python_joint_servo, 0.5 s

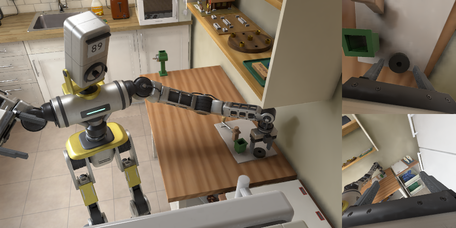R joints 37 139 -21 125 24 51 -66, 323 -225 1292, 50 81 -30, 80 -56 -20, 110. L joints 42 58 -3 39 -138 95 126, 381 672 863, 1 0 -100, 24 97 0, 78. Torso joints 411. Base. Camera 1060 -144 1854, -70 35 -62, 46 89 -2
right.servo_j([0.651, 2.427, -0.374, 2.178, 0.427, 0.897, -1.155])
right.gripper.move(0.110)
left.servo_j([0.725, 1.018, -0.044, 0.681, -2.404, 1.662, 2.198])
left.gripper.move(0.078)
torso.move(0.411)
base.move(0.000, 0.000, 0.000)

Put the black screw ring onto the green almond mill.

left.servo_j([0.761, 0.990, -0.083, 0.584, -2.420, 1.597, 2.127])
